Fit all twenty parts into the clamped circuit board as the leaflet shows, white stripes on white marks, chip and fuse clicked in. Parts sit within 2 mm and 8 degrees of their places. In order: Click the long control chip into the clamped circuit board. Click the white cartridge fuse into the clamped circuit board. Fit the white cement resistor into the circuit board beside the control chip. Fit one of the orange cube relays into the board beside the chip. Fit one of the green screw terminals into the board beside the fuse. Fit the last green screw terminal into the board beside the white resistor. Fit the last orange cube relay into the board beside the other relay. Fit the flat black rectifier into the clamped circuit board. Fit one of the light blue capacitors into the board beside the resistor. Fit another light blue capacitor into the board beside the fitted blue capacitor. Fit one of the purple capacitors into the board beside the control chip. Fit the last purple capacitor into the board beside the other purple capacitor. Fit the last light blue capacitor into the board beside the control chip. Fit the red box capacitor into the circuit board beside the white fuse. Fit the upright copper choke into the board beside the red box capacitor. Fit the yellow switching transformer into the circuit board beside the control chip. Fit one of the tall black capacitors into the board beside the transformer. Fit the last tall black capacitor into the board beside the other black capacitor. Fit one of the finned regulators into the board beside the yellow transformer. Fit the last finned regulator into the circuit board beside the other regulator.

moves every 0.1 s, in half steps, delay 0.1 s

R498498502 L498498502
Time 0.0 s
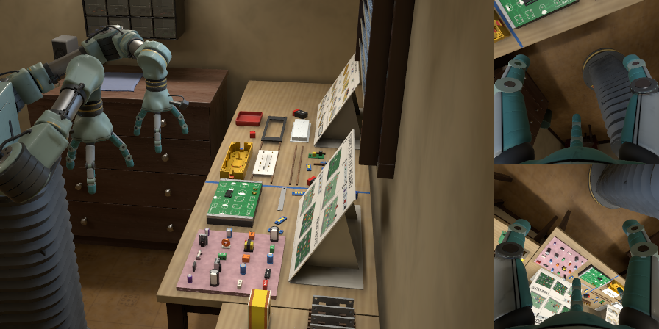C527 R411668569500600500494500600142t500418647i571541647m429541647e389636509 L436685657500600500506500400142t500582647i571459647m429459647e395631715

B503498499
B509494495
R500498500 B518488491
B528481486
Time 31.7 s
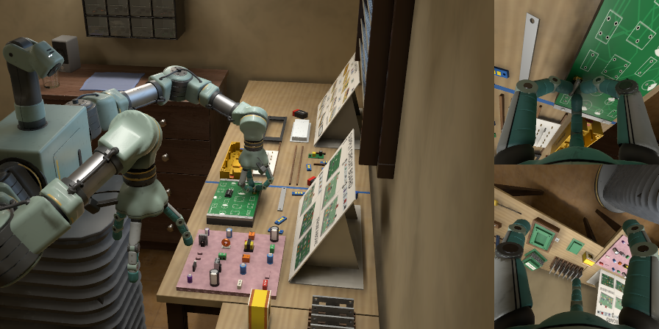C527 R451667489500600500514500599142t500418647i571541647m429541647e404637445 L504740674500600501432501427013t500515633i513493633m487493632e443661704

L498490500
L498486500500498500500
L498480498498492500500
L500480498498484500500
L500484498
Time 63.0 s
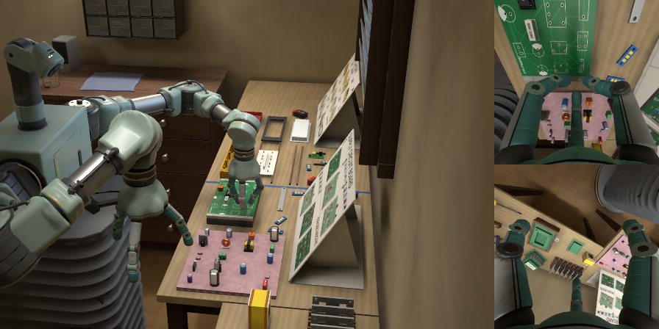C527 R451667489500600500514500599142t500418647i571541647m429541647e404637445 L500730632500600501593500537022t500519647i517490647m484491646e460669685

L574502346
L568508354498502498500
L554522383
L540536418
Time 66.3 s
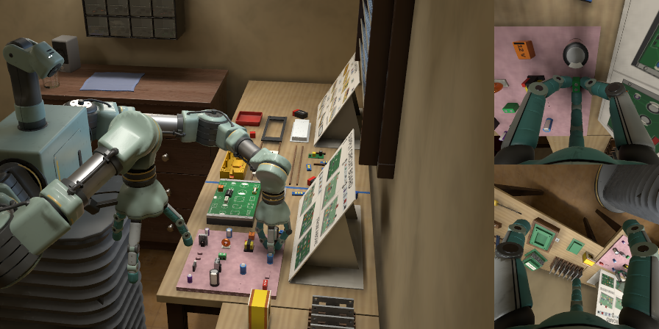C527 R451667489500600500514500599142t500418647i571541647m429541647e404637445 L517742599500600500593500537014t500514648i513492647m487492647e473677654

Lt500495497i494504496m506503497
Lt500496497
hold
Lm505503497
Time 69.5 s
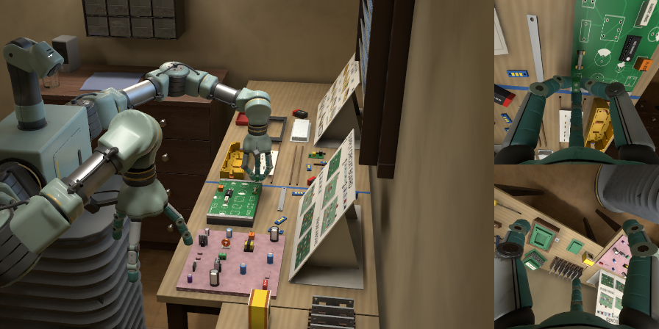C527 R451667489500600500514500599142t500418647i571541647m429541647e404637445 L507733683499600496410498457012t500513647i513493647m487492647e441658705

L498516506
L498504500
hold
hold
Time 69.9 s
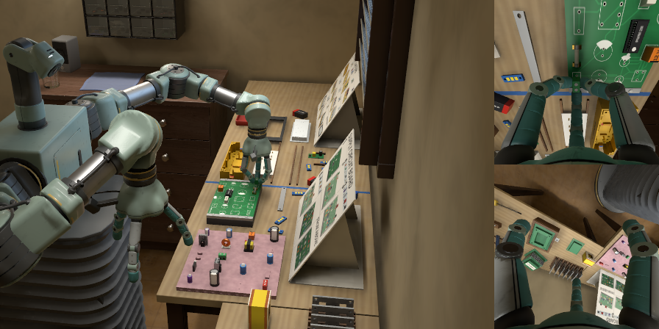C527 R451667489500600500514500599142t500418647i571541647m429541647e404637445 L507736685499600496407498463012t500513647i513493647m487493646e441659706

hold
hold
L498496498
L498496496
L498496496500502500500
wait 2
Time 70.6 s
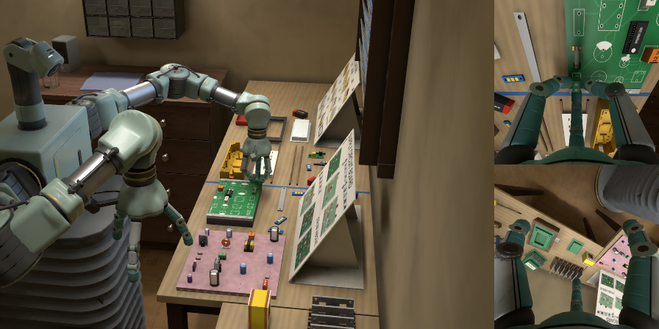C527 R451667489500600500514500599142t500418647i571541647m429541647e404637445 L507736685499600496407498463012t500513647i513493647m487493646e441659705

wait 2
L496500498
Li495504497m504502499
L496502500
L498502500
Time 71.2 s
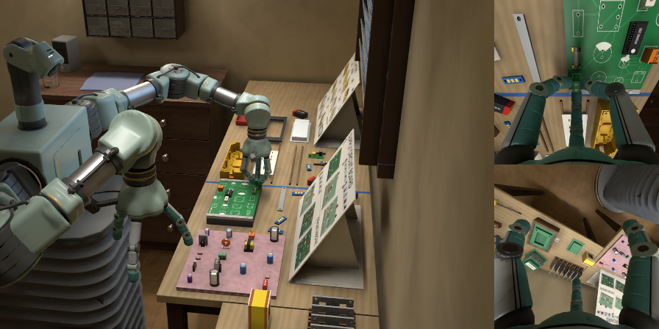C527 R451667489500600500514500599142t500418647i571541647m429541647e404637445 L507736684499600496407498463012t500513647i513493646m487493646e441659705

L498504500
L498506498
L498506498
hold
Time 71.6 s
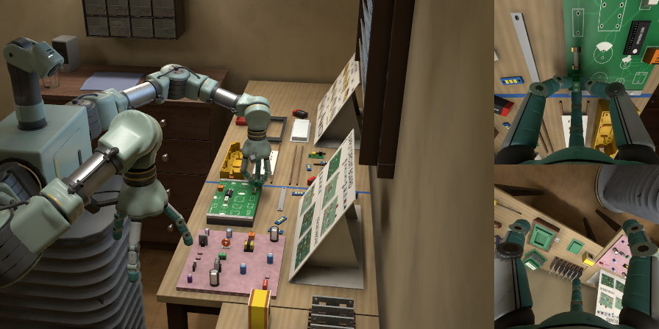C527 R451667489500600500514500599142t500418647i571541647m429541647e404637445 L507737684499600496407498463012t500513647i513493646m487493646e441660705

L498500500
hold
hold
L498498500
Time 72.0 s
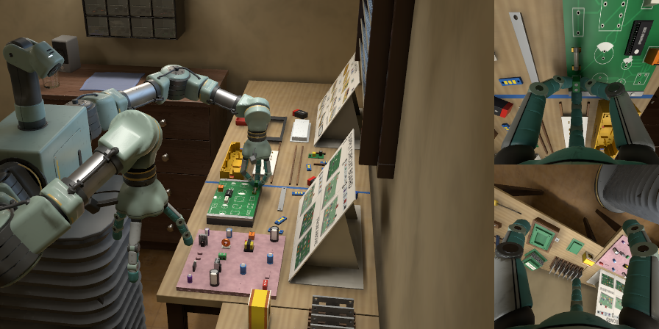C527 R451667489500600500514500599142t500418647i571541647m429541647e404637445 L507738684499600496407498463012t500513647i513493646m487493646e441660705

L498500500t500497498i497503498m503502498
Lt500499499i499501499m501501499
L498500498t500501500i501500500m499500500
Lt500502500i502499500m498499500
Lt500502500i502499500m498498500
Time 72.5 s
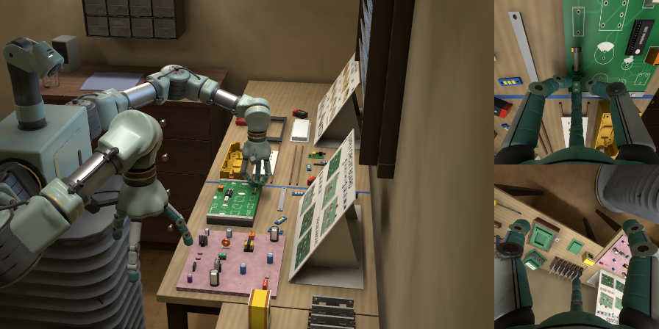C527 R451667489500600500514500599142t500418647i571541647m429541647e404637445 L507738685499600496407498463014t500515647i514492646m487493646e441660705

hold
hold
Li499500500m498499501
Li499500500
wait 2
L498490500m498499501
L498480500
L496464498
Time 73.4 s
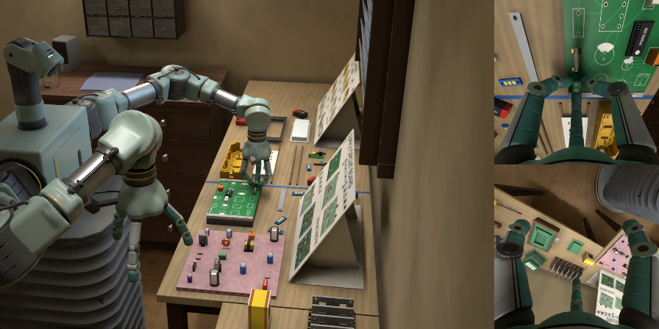C527 R451667489500600500514500599142t500418647i571541647m429541647e404637445 L507738684499600496407498463017t500516646i515492646m485491646e441660705

L496456492500498500500t500503500i502499500m499500500
L490460470500488500500
L483474443500474500500
L473486403502454500500
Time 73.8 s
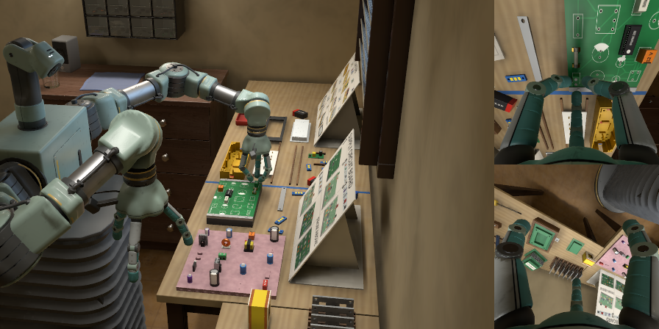C527 R451667489500600500514500599142t500418647i571541647m429541647e404637445 L506733683499600496408498462021t500518647i516491646m484491647e441658706

L465494372502438500500
L460496350502428500500
L455498340500424500500
L455498336500422500500
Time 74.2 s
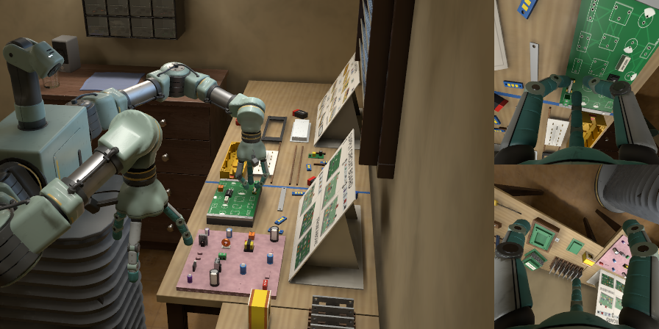C527 R451667489500600500514500599142t500418647i571541647m429541647e404637445 L501731662501600498426499433022t500519647i516491646m483491647e445658702

L453498336500420500500
L455496338500420500500
L455496338500418502500
L455498338500420502500
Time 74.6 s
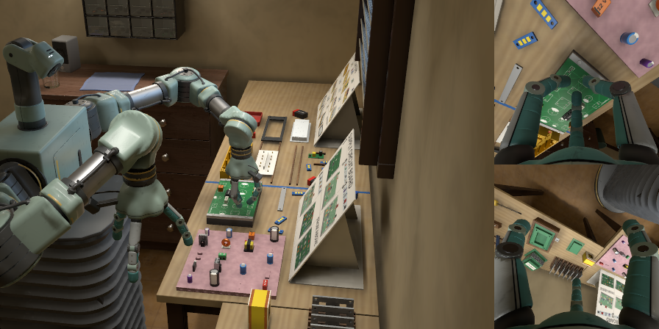C527 R451667489500600500514500599142t500418647i571541647m429541647e404637445 L494731636501600499462500408022t500519647i516491646m483491647e455660692

L455498336500420502500
L455502338500420500500
L455506342498422502500
L460520360498430502500
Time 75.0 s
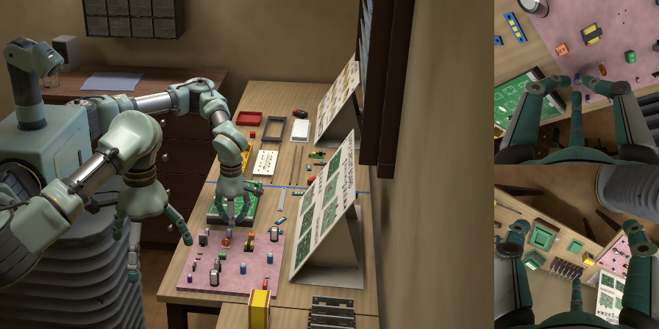C527 R451667489500600500514500599142t500418647i571541647m429541647e404637445 L487732610501600500505500400022t500519647i516491646m483491647e467664674

L466530386498442502500
L478532425500462500500
L488524459500478500500
L493512484
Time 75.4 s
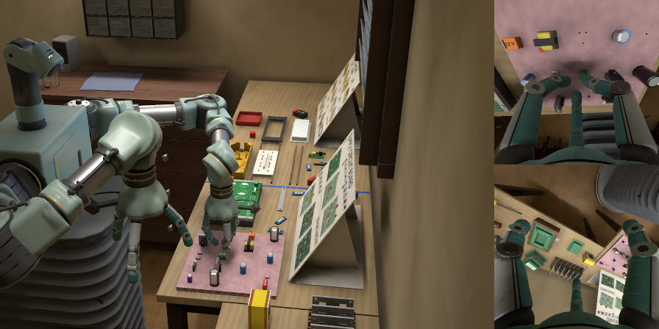C527 R451667488500600500514500599142t500418647i571541647m429541647e404637445 L482736592500600500533500406022t500519647i516491646m483491647e472669662

hold
hold
hold
hold
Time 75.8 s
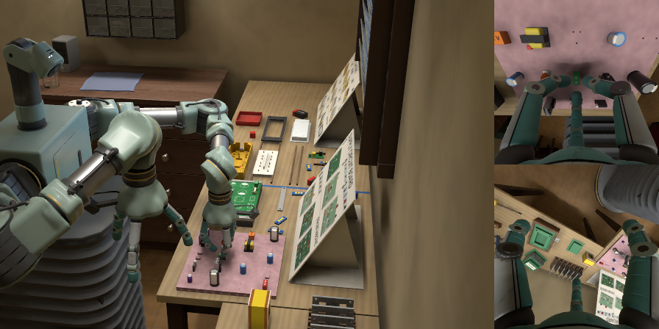C527 R451667489500600500514500599142t500418647i571541647m429541647e404637445 L482737590500600500537500407022t500519647i516491646m483491647e472671659

hold
L498498504
hold
hold
L498500504
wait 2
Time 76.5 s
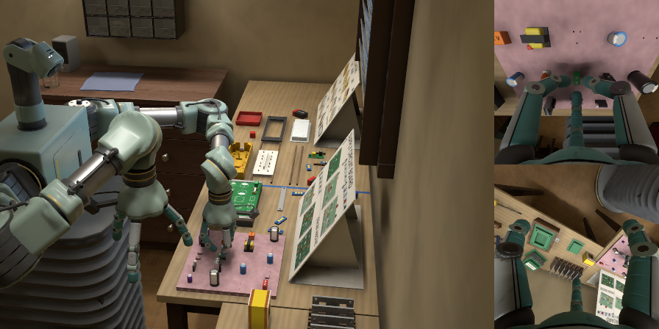C527 R451667489500600500514500599142t500418647i571541647m429541647e404637445 L482737590500600500537500407022t500519647i516491646m483491647e472671660

hold
L500502502
L500508502
L498516502
L498520502
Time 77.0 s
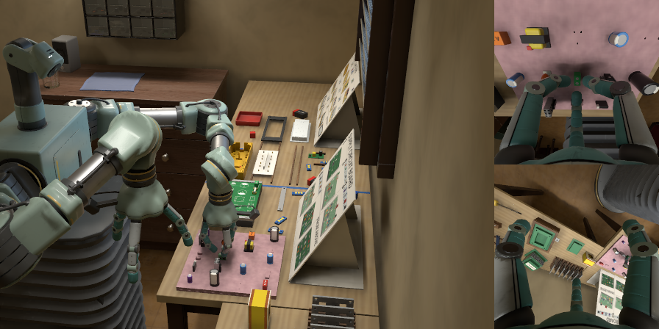C527 R451667489500600500514500599142t500418647i571541647m429541647e404637445 L482738591500600500537500407022t500519647i516491646m483491647e472671660

L498520500
L498516500
L498510502
L498506502
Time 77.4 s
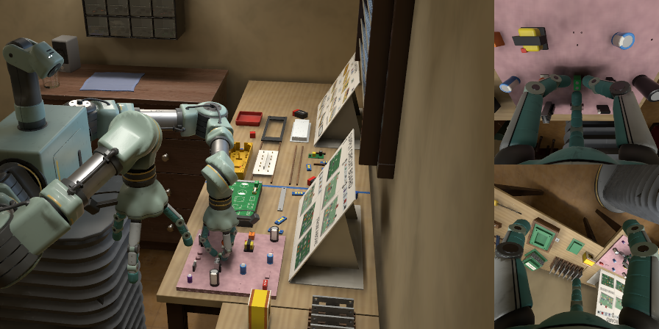C527 R451667489500600500514500599142t500418647i571541647m429541647e404637445 L482742591500600500537500407022t500519647i516491646m483491647e472674659

hold
hold
Lt500496500i497502500m504502500
Lt500495500i496502500m505503500
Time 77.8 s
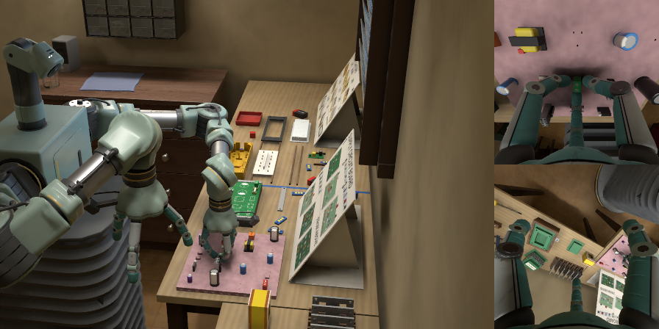C527 R451667489500600500514500599142t500418647i571541647m429541647e404637445 L482743591500600500537500407022t500519647i516491646m483491647e472674659

Lt500495500i496502500
Lt500495500i496502500m505503500
Lt500499500i496503500m501500500
Lt500497498i496502498m505503497
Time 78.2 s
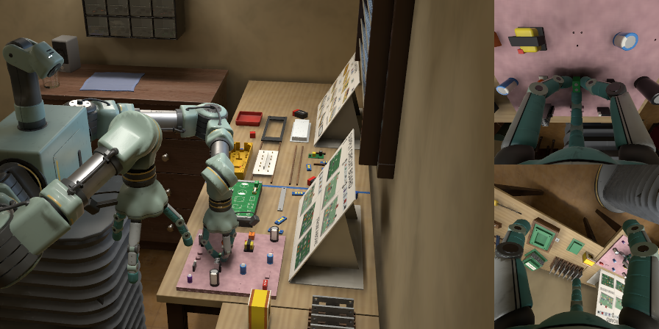C527 R451667489500600500514500599142t500418647i571541647m429541647e404637445 L482743591500600500537500407013t500514647i513492647m487493647e472674659

Lt500496497i495503497m506503496
Lt500496498i497502497m505503497
hold
Lt500497499m503502499
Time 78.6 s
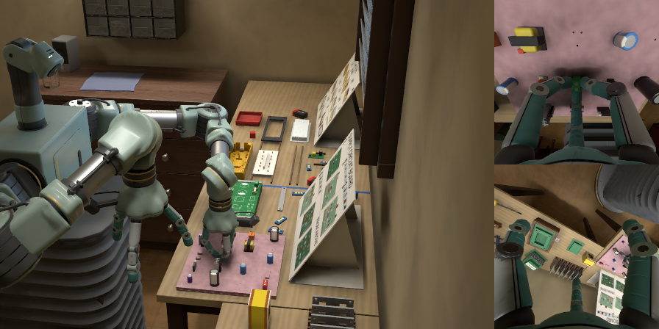C527 R451667489500600500514500599142t500418647i571541647m429541647e404637445 L482743591500600500537500407011t500514646i512493646m489493646e472674659

hold
hold
L498486502
L498472506500502498500
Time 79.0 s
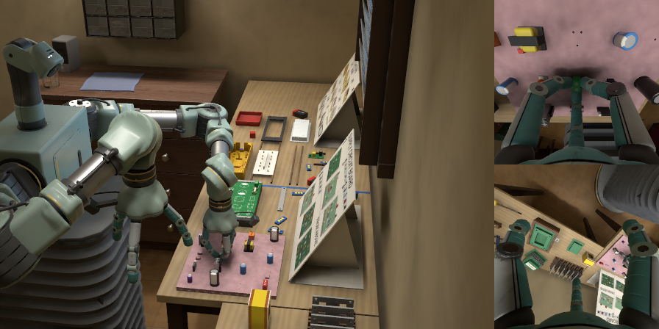C527 R451667489500600500514500599142t500418647i571541647m429541647e404637445 L482743591500600500537500407012t500514647i512492646m489493647e472674659

L497448520500514498500
L492432542500530498500t500496498i497503498m504503498
L486436583498558500500
L483452621498584498500t500497499i498503499m503502499
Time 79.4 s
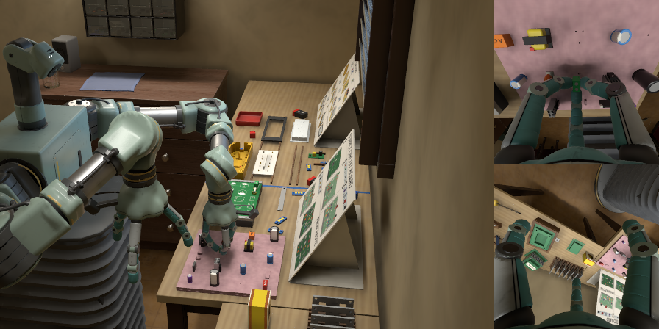C527 R451667488500600500514500599142t500418647i571541647m429541647e404637445 L482737593501600500531500405011t500514646i512493646m489494647e471669662

L478474653498606498500
L477488669500618498500i497503498m503502498
L475496674500622500500t500496498i496504498m503503498
L475498674500624500500i495504498
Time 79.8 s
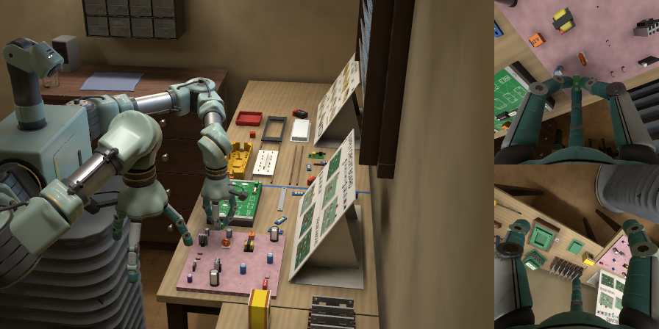C527 R451667489500600500514500599142t500418647i571541647m429541647e404637445 L479731614502600499480499402011t500514647i513493646m489494647e462661683

L475498670498622500500t500495498
L477502660498616500500
L481514629498594500500
L485524593500568500500
